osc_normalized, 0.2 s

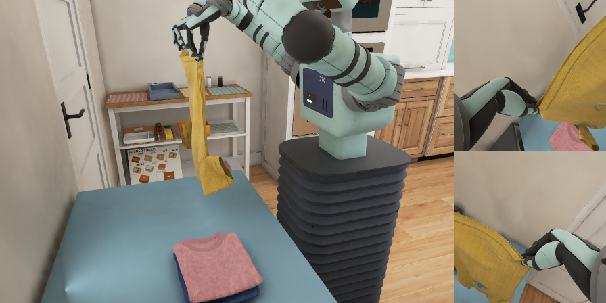R 484 -178 513, 0 42 -91, 100 1 0, 0, tips 11 35 105, 18 41 105, 4 43 106. L 485 88 512, 0 9 -100, -100 0 0, 0, tips 12 -36 105, 18 -42 106, 3 -40 104. Base. Camera 616 885 588, -22 -90 -39, -97 25 -2

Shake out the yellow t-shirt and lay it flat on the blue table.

[-0.028, 0.005, -0.047, 0.000, 0.000, 0.000, 1.00, 0.000, 0.000, 0.000, 0.000, 0.000, 0.000, 0.000, 0.000, 0.000, -0.026, 0.004, -0.049, 0.000, 0.000, 0.000, 1.00, 0.000, 0.000, 0.000, 0.000, 0.000, 0.000, 0.000, 0.000, 0.000, 0.000, 0.000, 0.000]
